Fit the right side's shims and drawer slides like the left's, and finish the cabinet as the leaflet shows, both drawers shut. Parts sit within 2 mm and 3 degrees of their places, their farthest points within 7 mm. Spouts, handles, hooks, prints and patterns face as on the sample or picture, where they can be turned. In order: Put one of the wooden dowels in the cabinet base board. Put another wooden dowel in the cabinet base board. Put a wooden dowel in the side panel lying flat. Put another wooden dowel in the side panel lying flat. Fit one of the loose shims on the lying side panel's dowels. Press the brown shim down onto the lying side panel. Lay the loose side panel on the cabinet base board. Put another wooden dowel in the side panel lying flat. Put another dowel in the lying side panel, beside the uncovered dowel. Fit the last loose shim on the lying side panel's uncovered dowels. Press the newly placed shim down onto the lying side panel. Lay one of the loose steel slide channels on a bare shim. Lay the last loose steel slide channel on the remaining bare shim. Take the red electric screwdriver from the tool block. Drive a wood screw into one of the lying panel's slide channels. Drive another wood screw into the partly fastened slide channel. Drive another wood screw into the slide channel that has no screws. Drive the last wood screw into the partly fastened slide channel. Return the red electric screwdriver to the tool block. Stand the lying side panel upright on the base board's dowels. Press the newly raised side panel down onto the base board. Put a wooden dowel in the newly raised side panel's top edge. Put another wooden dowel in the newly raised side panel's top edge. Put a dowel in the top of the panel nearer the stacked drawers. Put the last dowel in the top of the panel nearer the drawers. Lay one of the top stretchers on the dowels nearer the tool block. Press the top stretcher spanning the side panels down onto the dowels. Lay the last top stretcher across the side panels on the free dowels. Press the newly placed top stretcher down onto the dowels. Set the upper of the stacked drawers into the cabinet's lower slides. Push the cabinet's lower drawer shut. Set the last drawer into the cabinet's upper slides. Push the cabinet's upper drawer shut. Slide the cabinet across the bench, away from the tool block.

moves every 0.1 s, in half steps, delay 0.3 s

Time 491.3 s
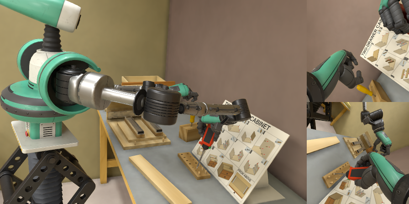C516 R557608517504593538431475568035t501516623i520563624m504568624r488572621l471567609e506555443 L546591567555568549420559508010t517471606i518435608m507456574r490460566l479461560e435585601

R463442560494486482500
R455438573494482479500e509470518
R454440572494480479500e508464524
R461448561497484482500
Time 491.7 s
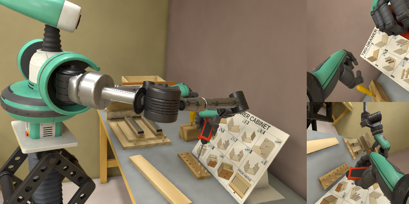C516 R553599524509593535425483564035t501516623i520563624m504568624r488572621l471567609e506552443 L546591567555568549420559508010t517471606i518435608m507456574r490460566l479461560e435585601

R469456548499488486500
R482478526
R494488509500498497500
L500498500
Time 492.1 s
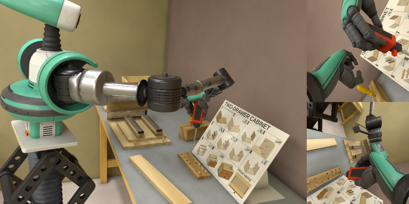C516 R546590536516593533417494556035t501516623i520563624m504568624r488572621l471567609e508546448 L546591567555568549420559507010t517471606i518435608m507456574r490460566l479461560e434585600

hold
hold
R497498500 B501506503
B503516507
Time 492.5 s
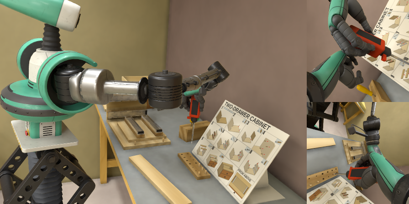C516 R545588538517593533416496554035t501516623i520563624m504568624r488572621l471567609e508545448 L546591567555568549420559508010t517471606i518435608m507456574r490460566l479461560e434585600

B505528513
B506538518
B508549523
B509557526
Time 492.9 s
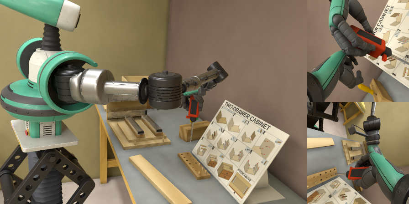C516 R542588548516593534415496552035t501516623i520563624m504568624r488572621l471567609e507546455 L542591577553568551419559506010t517471606i518435608m507456574r490460566l479461560e431585606

B510563529
B509566531
B510568532
B510568532
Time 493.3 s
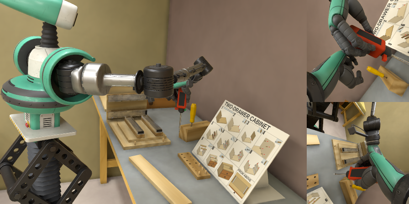C516 R529588582514593535411496545035t501516623i520563624m504568624r488572621l471567609e502546484 L527591611549568555419559499010t517471606i518435608m507456574r490460566l479461560e415585629

B510566531
B509561529
B508554526
B507546522
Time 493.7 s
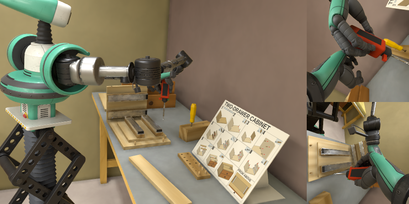C516 R512588615511593536408496538035t501516623i520563624m504568624r488572621l471567609e493546519 L508591643545568558420559493010t517471606i518435608m507456574r490460566l479461560e393585655

B506537517
B505526512
B503514507
hold
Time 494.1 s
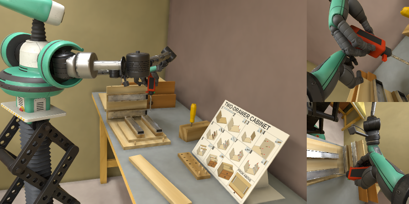C516 R496588642509593536405497531035t501516623i520563624m504568624r488572621l471567609e484546543 L490591670541568561421559487010t517471606i518435608m507456574r490460566l479461560e375585673

Rr499494499
hold
hold
hold
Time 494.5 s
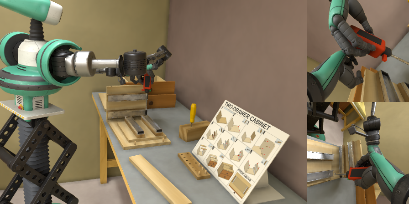C516 R495588644508593537405496531035t501516623i520563624m504568624r487572621l471567609e483546548 L489591672540568562421559487010t517471606i518435608m507456574r490460566l479461560e372585676

hold
hold
hold
hold
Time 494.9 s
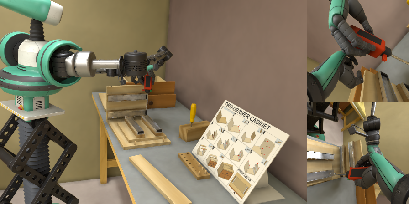C516 R495588645508593537405496531035t501516623i520563624m504568624r487572621l471567609e483546548 L488591673540568562421559486010t517471606i518435608m507456574r490460566l479461560e372585676

L494498502498506494500
L488498507498512487500
L481498514494518479500
L478494514492522476500
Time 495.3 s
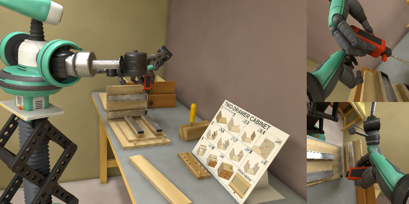C516 R495588644508593537405496531035t501516623i520563624m504568624r487572621l471567609e483546548 L488591672542567561421560488010t517471606i518435608m507456574r490460566l479461560e371585676

L478496514490524473500
L480496513490524473500
L478496514488526474500
L478494514486526475500
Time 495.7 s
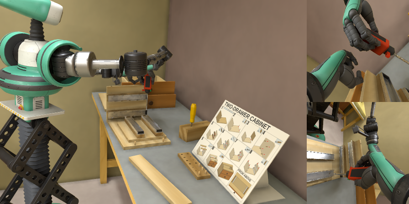C516 R495588645508593537405496531035t501516623i520563624m504568624r487572621l471567609e483546548 L485590675563561548433574496010t517471606i518435608m507456574r490460566l479461560e360589682

L479496516485526474500
L479496516485524474500
L479496516485524476500
L482496513484524479500
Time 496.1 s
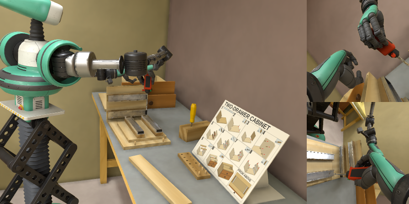C516 R495588644508593537405496531035t501516623i520563624m504568624r487572621l471567609e483546548 L482589677579552532445583499010t517471606i518435608m507456574r490460566l479461560e348594683

L485498514487520482500
L488500511489516486500
hold
hold
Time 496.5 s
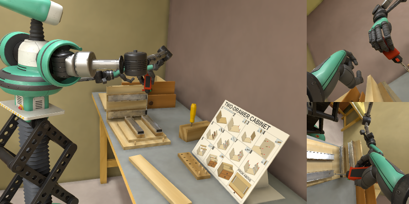C516 R495588644508593537405496531035t501516623i520563624m504568624r487572621l471567609e483546548 L479588680590542513458591498010t517471606i518435608m507456574r490460566l479461560e342603677

L499498498499500498500
hold
hold
R496510501
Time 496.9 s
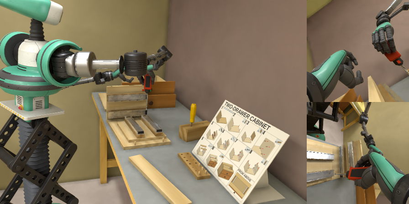C516 R495588644508593537405496531035t501516623i520563624m504568624r487572621l471567609e483546548 L478588680592539509461592496010t517471606i518435608m507456574r490460566l479461560e341607672

R494526505
R495534504m501489496r501493498l500498500 L500498500
R498532501
R499520498
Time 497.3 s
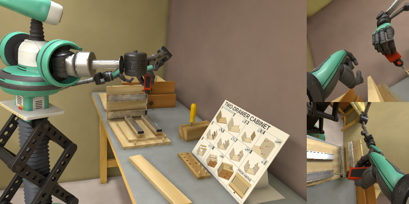C516 R494591645508593537405496531035t501516623i520563624m504568624r487572621l471567609e483547548 L478588680592539509461592496010t517471606i518435608m507456574r490460566l479461560e341608672

Rr500494498l501499500
hold
hold
hold
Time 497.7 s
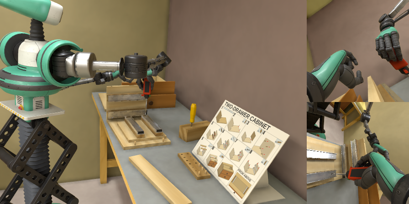C516 R494596645508593537405496531035t502516623i520563624m505567624r487571621l470567609e483548548 L478588680592539509461592496010t517471606i518435608m507456574r490460566l479461560e342608672

R500504500
R502510499
R500512500
R500508500
R499506498
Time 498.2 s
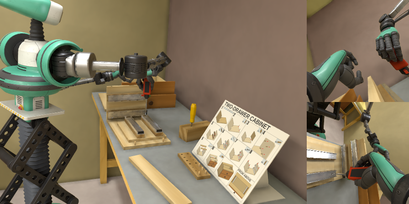C516 R494597645508593537405496531035t502516623i520563624m505568624r487572621l470567609e483549548 L478588680592539509461592496010t517471606i518435608m507456574r490460566l479461560e342608672

R499502498
hold
hold
R500498500
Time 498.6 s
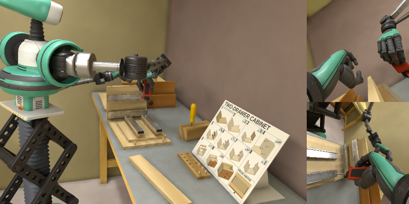C516 R494599645508593537405496531035t502516623i520563624m505568624r487572621l470567609e483550548 L478588680592539509461592496010t517471606i518435608m507456574r490460566l479461560e342608672

hold
R498502501
R497504500
Rt507547484m500489497r501495499l502498500
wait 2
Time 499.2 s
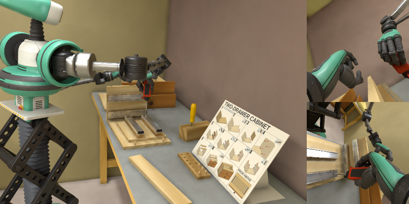C516 R494600645508593537405496531035t502516623i520563624m505568624r487572621l470567609e483550548 L478588680592539509461592496010t517471606i518435608m507456574r490460566l479461560e342608672

R500500500
R500502500
hold
R499500498
R499498498
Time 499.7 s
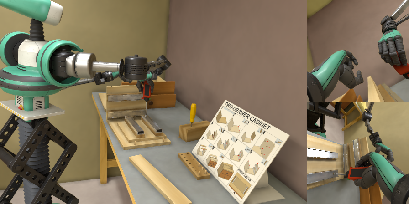C516 R495600645508593537405496531035t502516623i520563624m505568624r488572621l471567610e483550548 L478588680592539509461592496010t517471606i518435608m507456574r490460566l479461560e342608672

hold
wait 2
R499500498
hold
hold
